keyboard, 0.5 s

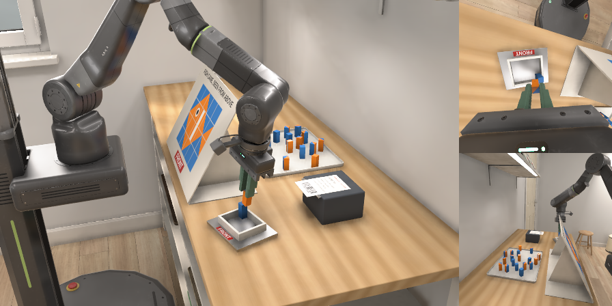R 22 545 945, -12 97 20, -51 -23 83, 15. Base. Camera 650, -1 43 90, 100 3 0

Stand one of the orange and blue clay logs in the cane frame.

> f23 w1 x3
